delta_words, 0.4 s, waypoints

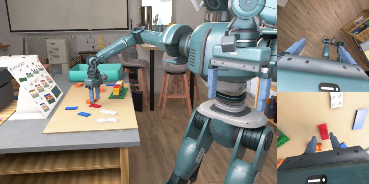R -248 433 1329, -1 100 0, -40 -1 -92, 44. L 218 185 548, -1 100 0, -64 -1 77, 110. Base. Camera 487, 0 29 96, 100 2 0

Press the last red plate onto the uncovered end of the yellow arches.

R left 2 down 2 near 2 ccw 1 L right 0 B500500500
